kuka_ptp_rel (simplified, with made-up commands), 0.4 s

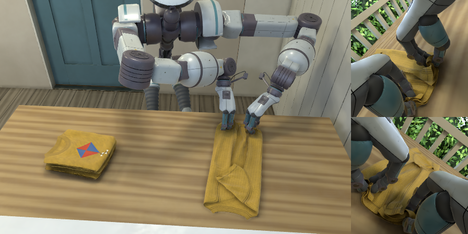R joints 135 1 -105 122 59 -101 134, 524 194 21, 7 -1 -100, 98 -20 7, 4, tips 23 50 150, 30 73 153, 6 75 153. L joints 91 87 -64 129 96 -45 -20, 563 302 21, 4 -5 -100, -56 83 -7, 3, tips 22 -49 150, 30 -72 153, 6 -74 153. Torso joints 277. Base. Camera 1558 -196 944, -77 12 -63, 15 99 0

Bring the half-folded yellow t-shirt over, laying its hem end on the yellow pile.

R: PTP_REL {A1 0.01, A2 0.41, A3 -0.06, A4 -0.21, A5 -0.22, A6 0.30, A7 -0.52}
R: GRIP(0.0)
R: SET_thumb({thumb_x 0.1, thumb_y 3.0, thumb_z -0.4})
R: SET_index({index_x 0.0, index_y -2.0, index_z -0.5})
R: SET_middle({middle_x 0.0, middle_y -2.6, middle_z -0.1})
L: PTP_REL {A1 0.00, A2 -0.59, A3 0.07, A4 -0.14, A5 -0.57, A6 -0.18, A7 0.58}
L: GRIP(0.0)
L: SET_thumb({thumb_x 0.9, thumb_y -2.5, thumb_z -0.6})
L: SET_index({index_x 0.2, index_y 3.1, index_z -0.6})
L: SET_middle({middle_x 0.0, middle_y 1.3, middle_z -1.0})
